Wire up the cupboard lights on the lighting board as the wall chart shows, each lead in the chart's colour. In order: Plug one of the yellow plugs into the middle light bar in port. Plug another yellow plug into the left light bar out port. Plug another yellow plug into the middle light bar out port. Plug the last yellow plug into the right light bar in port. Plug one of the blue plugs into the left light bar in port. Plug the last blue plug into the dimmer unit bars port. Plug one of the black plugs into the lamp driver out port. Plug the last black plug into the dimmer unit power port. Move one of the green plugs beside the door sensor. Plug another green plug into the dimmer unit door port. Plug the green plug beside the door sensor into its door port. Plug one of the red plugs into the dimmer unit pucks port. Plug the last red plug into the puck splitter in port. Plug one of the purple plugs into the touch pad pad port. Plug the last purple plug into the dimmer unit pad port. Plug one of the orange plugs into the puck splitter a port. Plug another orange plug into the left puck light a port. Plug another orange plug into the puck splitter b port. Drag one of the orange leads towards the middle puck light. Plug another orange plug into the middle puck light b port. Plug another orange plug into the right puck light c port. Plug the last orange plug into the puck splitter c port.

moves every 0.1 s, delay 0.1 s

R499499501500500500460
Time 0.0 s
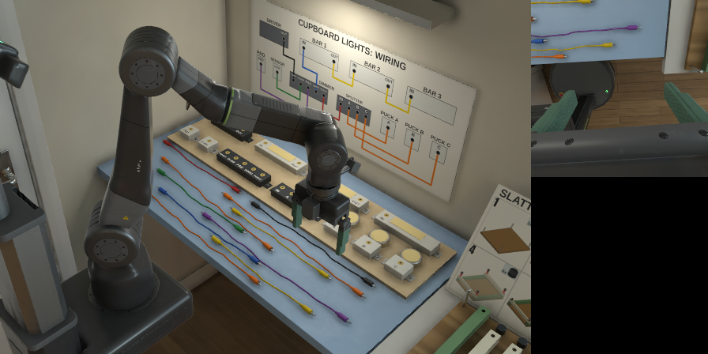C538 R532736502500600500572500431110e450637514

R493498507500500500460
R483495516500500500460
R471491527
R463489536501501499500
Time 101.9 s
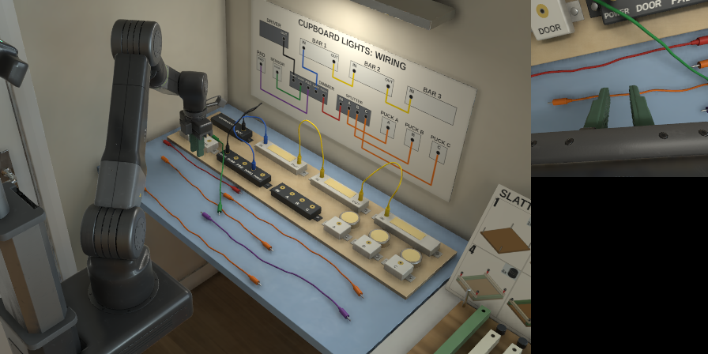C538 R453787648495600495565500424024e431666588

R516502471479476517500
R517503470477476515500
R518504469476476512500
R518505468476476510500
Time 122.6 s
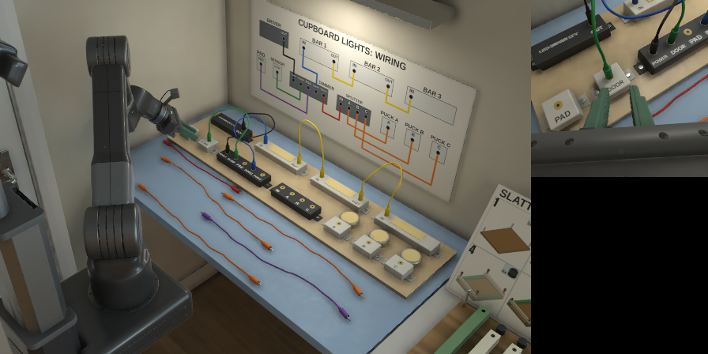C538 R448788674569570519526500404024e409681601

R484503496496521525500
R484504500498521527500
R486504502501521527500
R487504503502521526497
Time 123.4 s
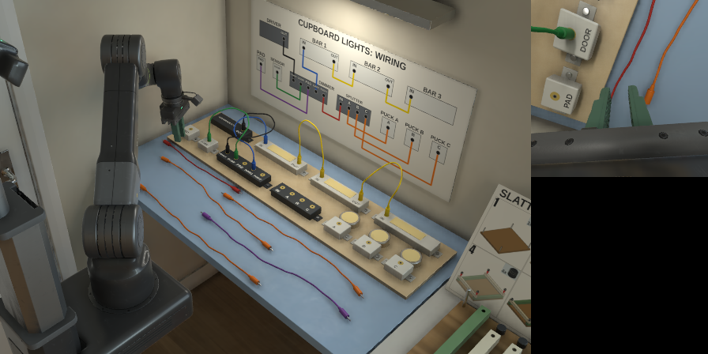C538 R436791675504600499465500406021e418680601

R490503507513521523500
R490504507514521522500
R490504507516521520500
R489505507516520518500
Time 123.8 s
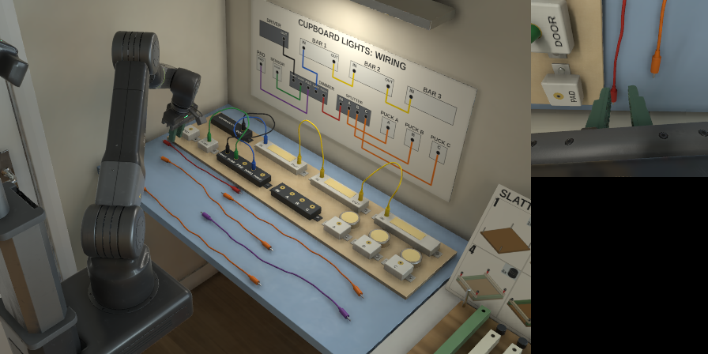C538 R431793679473594522437500423021e426677599

R490504507514516514500
R492503506512512510500
R496502502507507505500
R499500499
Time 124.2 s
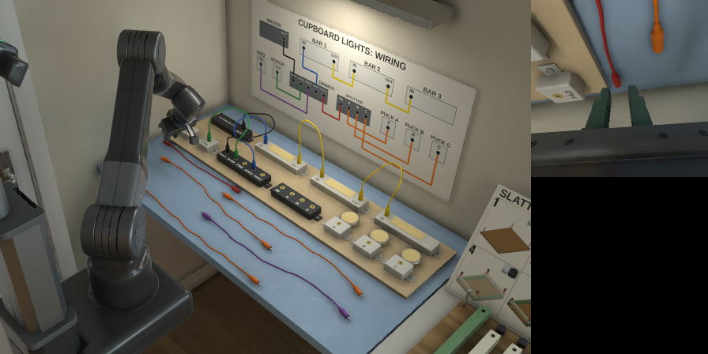C538 R427795682464582546421500438021e430676597

hold
hold
R496504507500495500496
R492509515500491500500
R491512516500492500500
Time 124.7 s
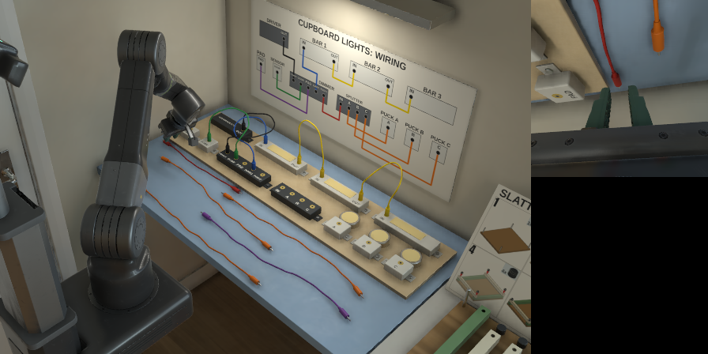C538 R426796683463581545422500437021e430677598

R493512512501494501500
R495511506
R497510503
R496504499
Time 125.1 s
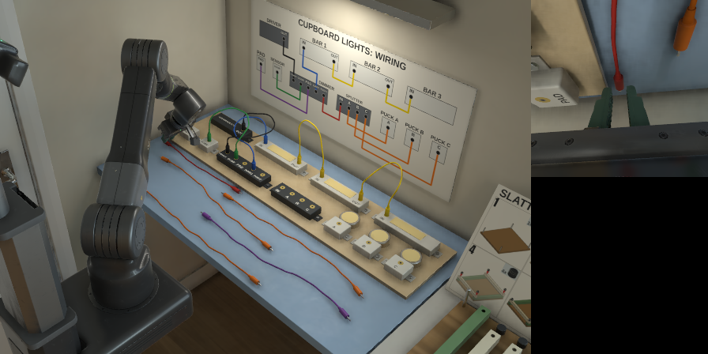C538 R423802689458581542429500430017e430685603

R496501496
R497503496
R499504498
R500505499
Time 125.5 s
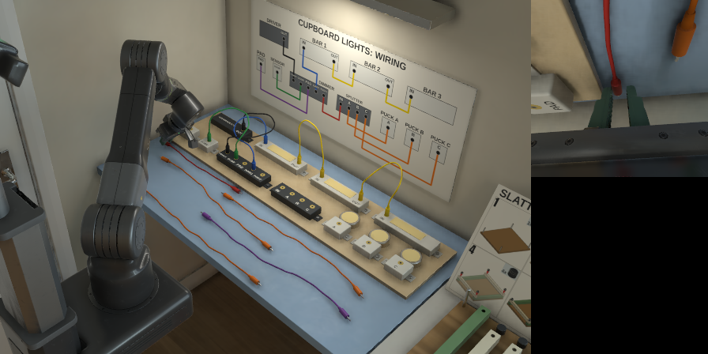C538 R422804689459581542429500430017e429686604

R501504499
hold
hold
R500499499500500500483
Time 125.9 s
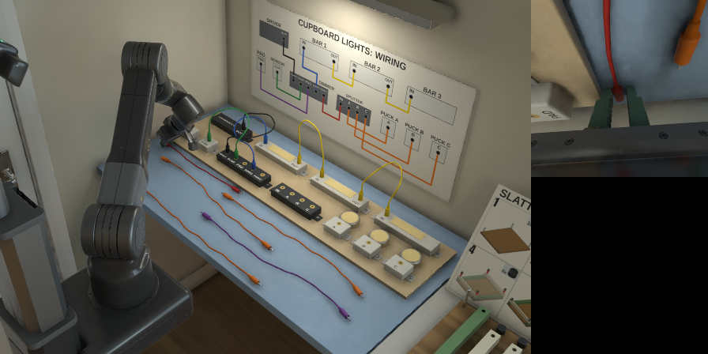C538 R422806689458581542429500430017e429687605

hold
hold
hold
hold
hold
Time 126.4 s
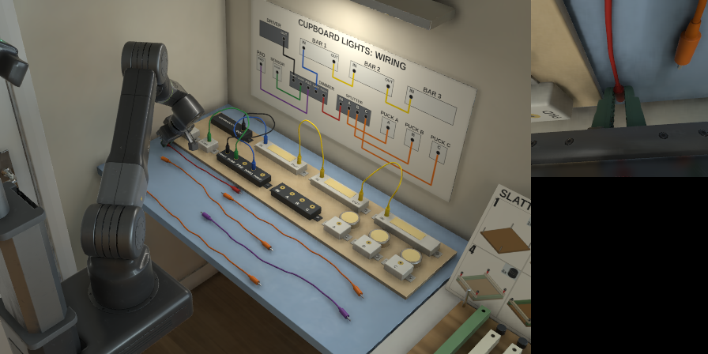C538 R422806689458581542429500430012e429687605

hold
hold
R504489492
R509479484499499499500
R517472475495495495500
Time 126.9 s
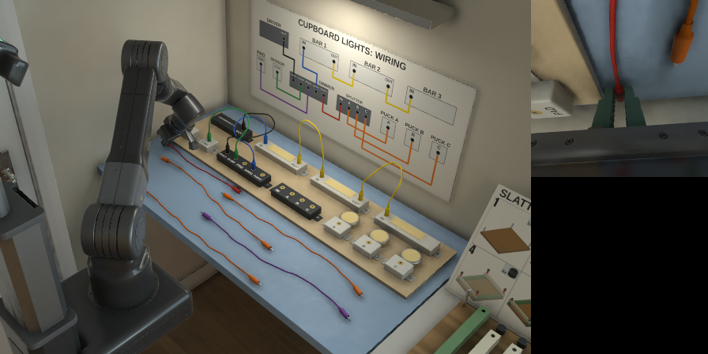C538 R423803687459581542429500430012e430685604

R524471469491490490500
R533473463487485484500
R540478459484481479500
R541483460484480476500
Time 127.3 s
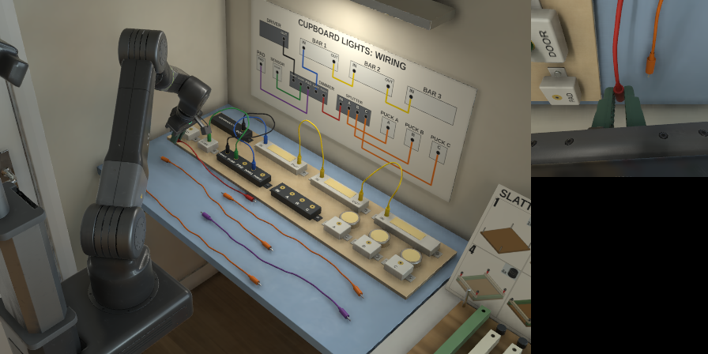C538 R435792673468592523442500419012e431674596

R539486464486480474500
R536489466488479472500
R534490467490479472500
R533491467492479471500
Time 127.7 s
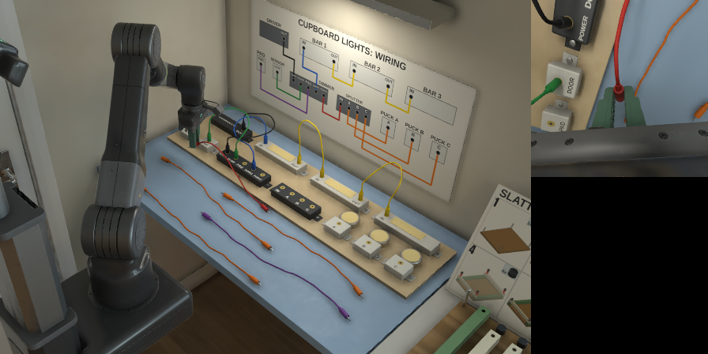C538 R451786658502600500469500405012e428669591

R533492467495479471500
R533493467497479470500
R534493467499480471500
R532494470501482474500
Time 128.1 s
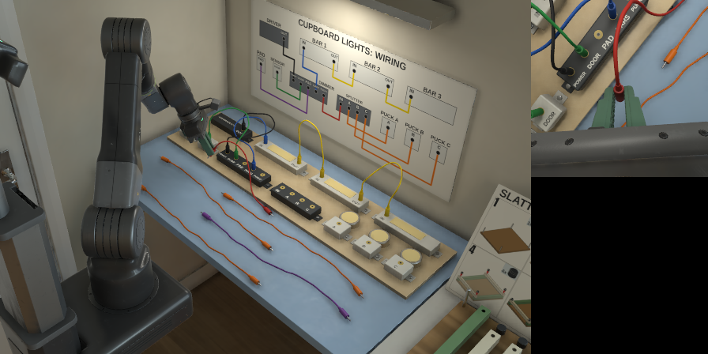C538 R466783644544590500499500400012e424663586

R531496473503484477500
R533498477503484480500
R540501487504485482500
R546503496505486482500
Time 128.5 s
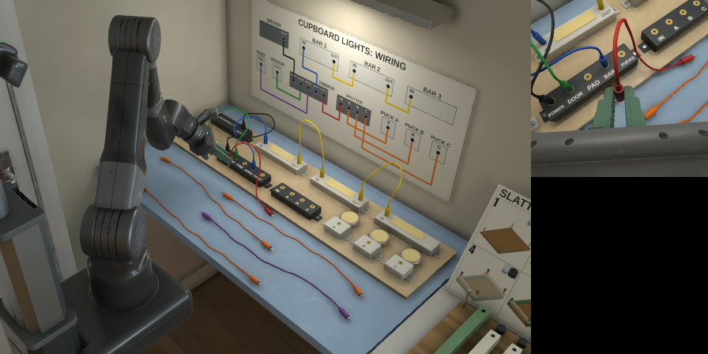C538 R480782634569571516523500403012e430660582

R546506505504490487500
R542509510502494494500
R532512510
R520514507
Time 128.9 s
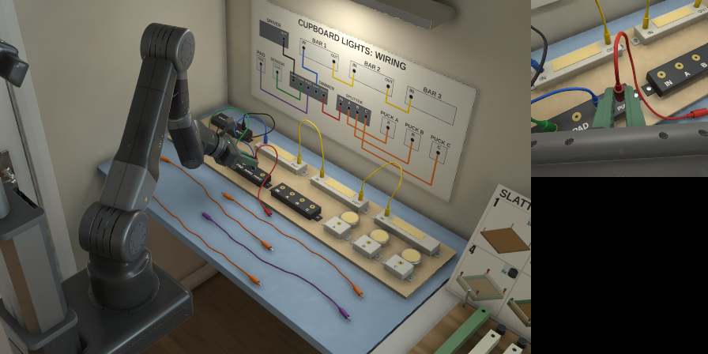C538 R499785636576559528535499406012e447667585

R509511503501500500500
hold
hold
hold
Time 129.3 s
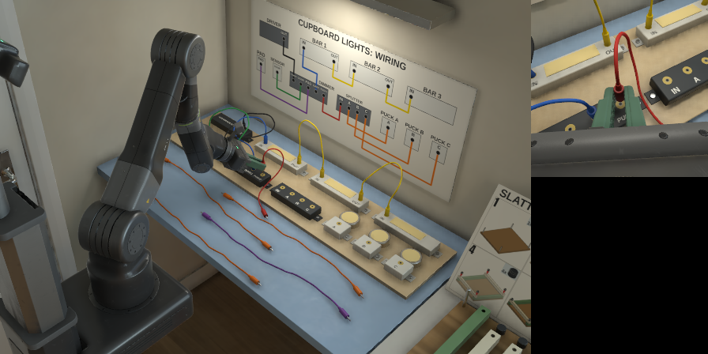C538 R503789638576558528535500406012e452671587

hold
hold
R500501500499500501500
R500503500499500502500
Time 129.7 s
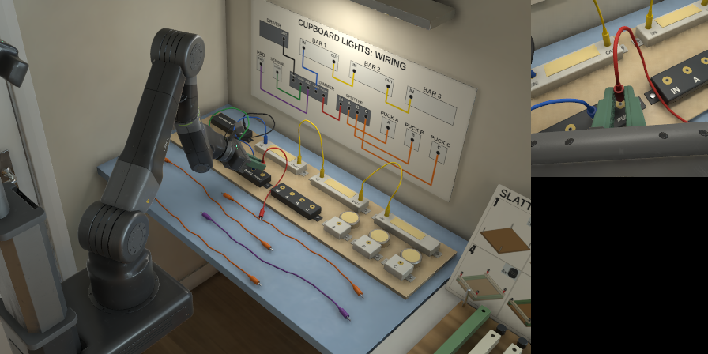C538 R503789638576559528535500406012e452671587

R500504500
R500504499500500501500
R500504499
R500504499
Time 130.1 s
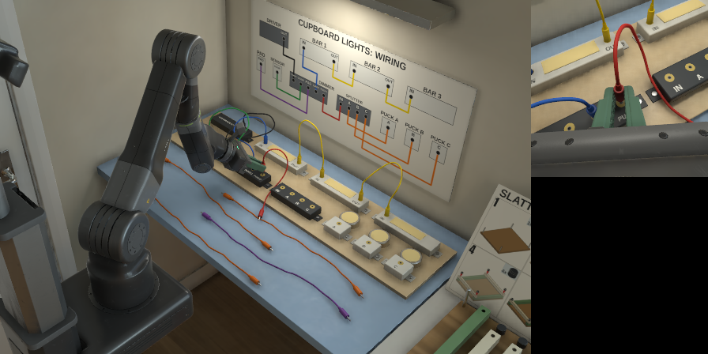C538 R503791638575561528535500406012e453672588

R500505499
R500506499
R500507499
R500507499
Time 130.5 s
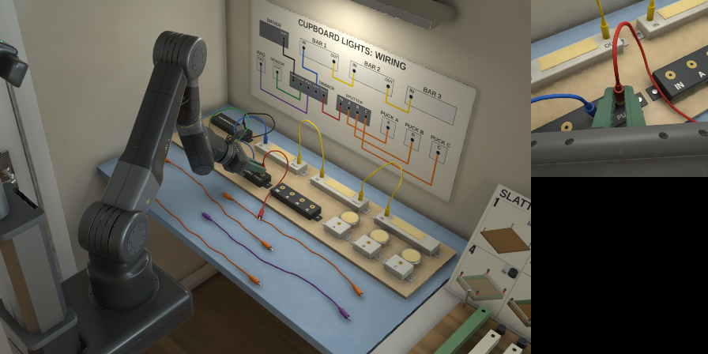C538 R503793638575560528535500406012e453673589

R500508499
R500509499
R500509499
hold
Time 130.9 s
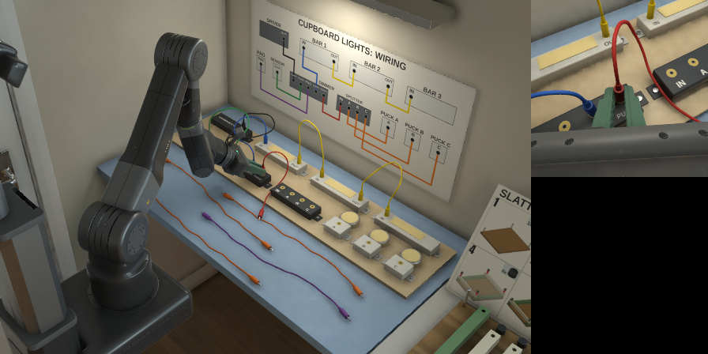C538 R503795638575559528535500406012e454675590

hold
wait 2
R500502499
R500500499499500502512
hold
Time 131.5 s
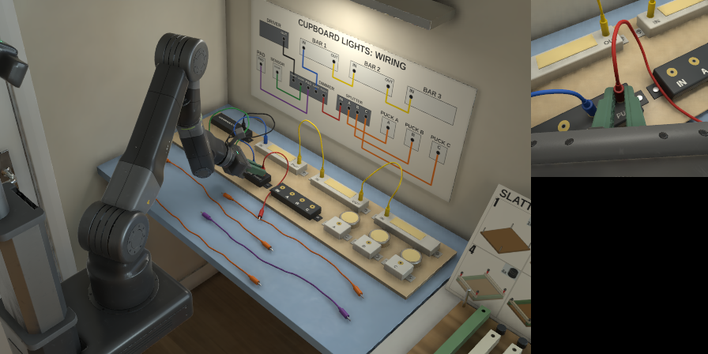C538 R503795638575560528535500406012e454675590

hold
R500499499
R498496498
R488488494
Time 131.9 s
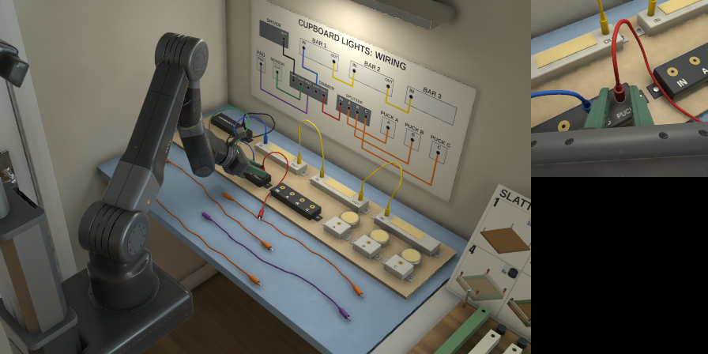C538 R503795638574561527535500406024e454675590

R476480490499499499500
R467480487493497496500
R466488484485495494500
R477497483476494491500
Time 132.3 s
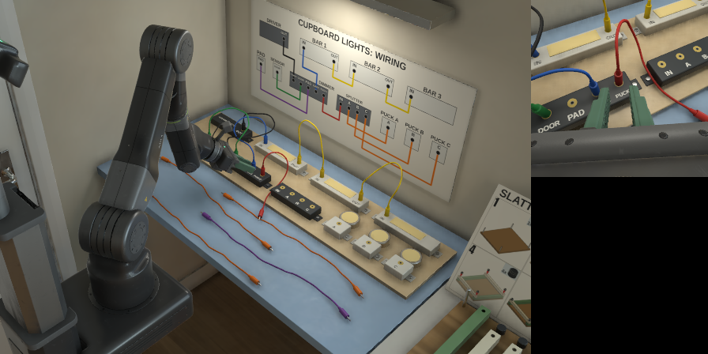C538 R492788634576560526538491408024e446669588

R490501483470494490500
R500504483466496492500
R505504484464498494500
R507504485464500497500
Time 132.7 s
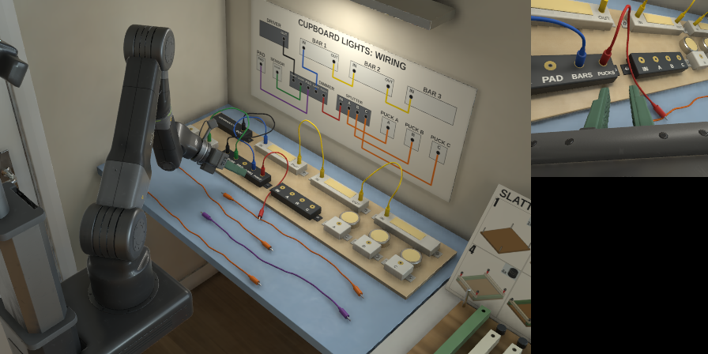C538 R489789626582557501541443429024e434672593

R508503486465502502497
R510504487466504508500
R510504488467505513500
R509504489470505519500
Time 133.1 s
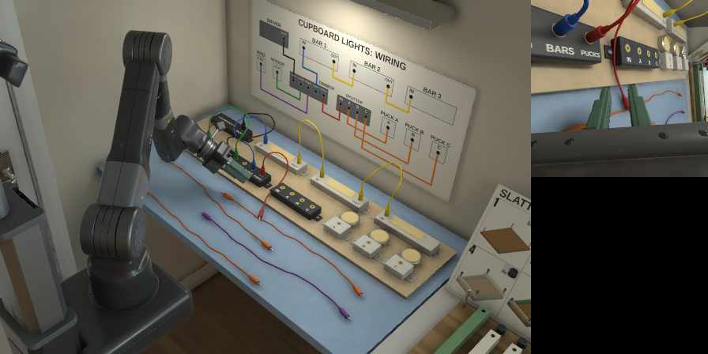C538 R492791622578557473544420459021e433676597

R509503489474505524500
R509503489480505528500
R509503490484504531500
R510503490488503533500
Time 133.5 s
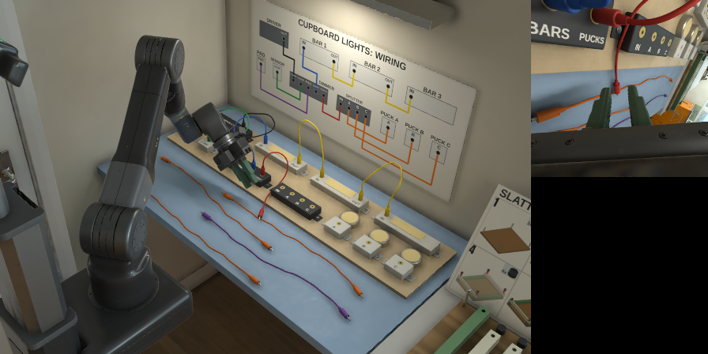C538 R496793617552567447571432483021e440680599

R510504490493502534500
R510504489497501535500
R510504489500500534500
R510504490503499528500
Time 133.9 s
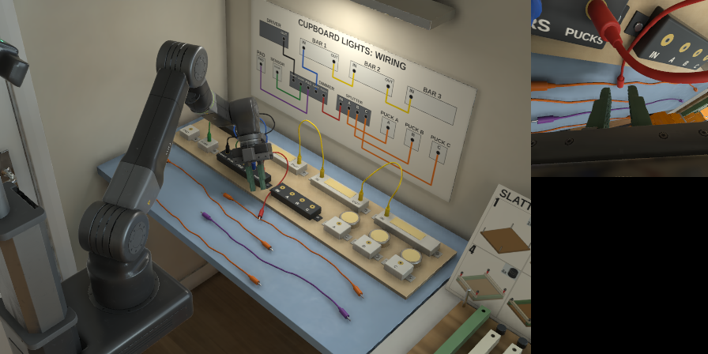C538 R500795613512578439596474486021e453683597

R508503491504499521500
R504501494502500511500
hold
R500499500500500500500
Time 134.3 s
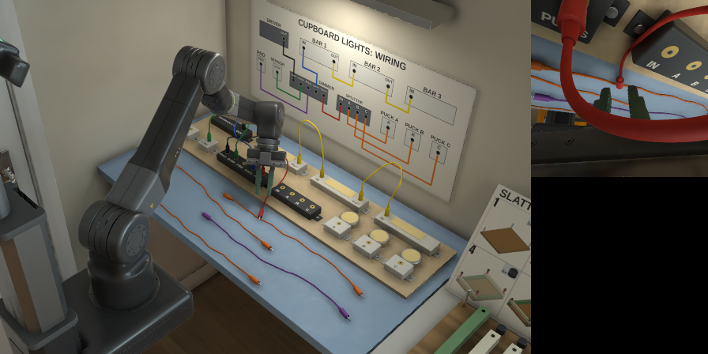C538 R503796611492581442599500486021e463685594

hold
R500500497500501500500
R498505488498504500500
R497510479496507501500
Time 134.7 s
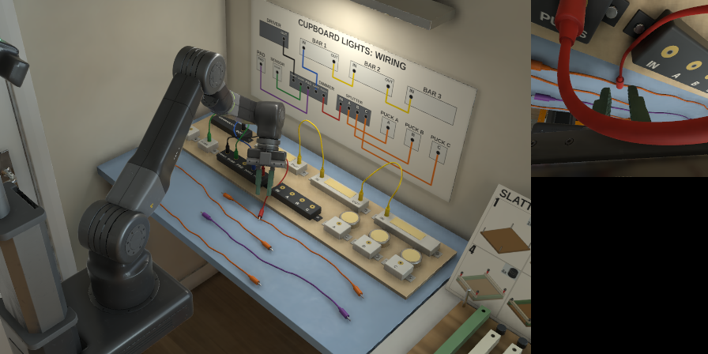C538 R503796610491581442599500485021e463686594

R497515478496507501500
R498518482497504501500
R498516488
R498512492
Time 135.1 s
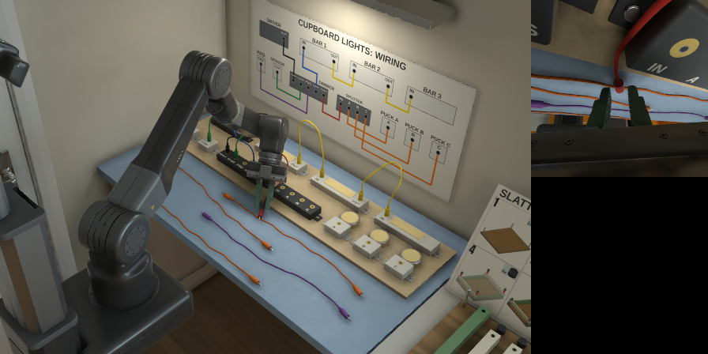C538 R502803602485577438597500477021e467689594

R498506495
hold
hold
R500499500500500499479
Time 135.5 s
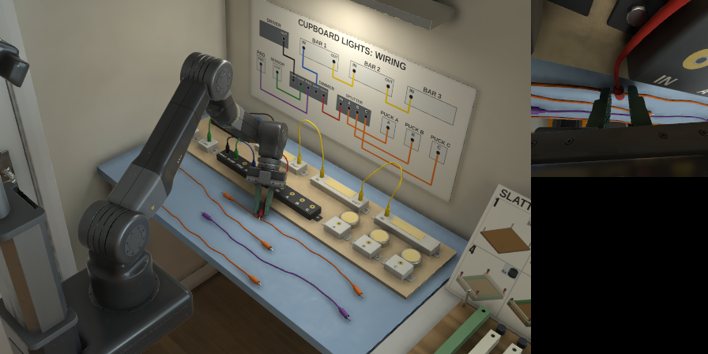C538 R502806600485577438597500477021e468690594

hold
hold
hold
hold
